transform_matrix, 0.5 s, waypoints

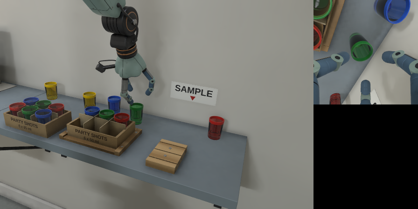R 575 -160 113, 35 -9 -93, 91 -22 36, 60, tips 0 -38 146, 33 19 147, -33 19 147. Base. Camera -172 -366 405, 91 16 -39, 20 -98 5
matrix: 0.235 0.908 0.347 0.575 0.972 -0.216 -0.092 -0.160 -0.009 0.359 -0.933 0.113; gripper: 0.060; thumb: 0.000 -0.038 0.146; index: 0.033 0.019 0.147; middle: -0.033 0.019 0.147
base: 0.000 0.000 0.000

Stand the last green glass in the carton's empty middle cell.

matrix: 0.234 0.951 0.201 0.581 0.972 -0.228 -0.051 -0.160 -0.003 0.207 -0.978 0.091; gripper: 0.058; thumb: 0.000 -0.035 0.146; index: 0.031 0.018 0.147; middle: -0.030 0.017 0.147
